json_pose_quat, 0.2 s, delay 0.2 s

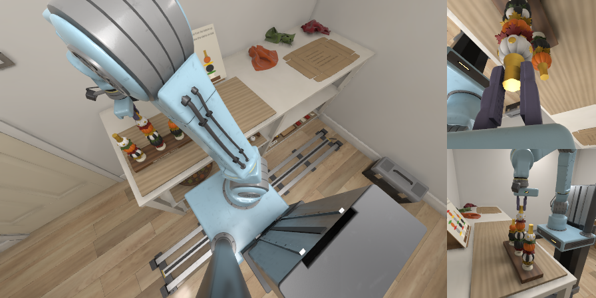R 477 192 282, 0 0 -100, 94 -33 0, 17. Camera -8 147 700, 37 -27 -89, -58 -81 0
{"arm": {"position": [0.477, 0.192, 0.282], "rotation": [0.001, -0.816, -0.578, -0.001], "gripper": 0.017}}

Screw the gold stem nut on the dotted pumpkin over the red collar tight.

{"arm": {"position": [0.474, 0.187, 0.282], "rotation": [0.000, -0.957, -0.292, -0.001], "gripper": 0.010}}
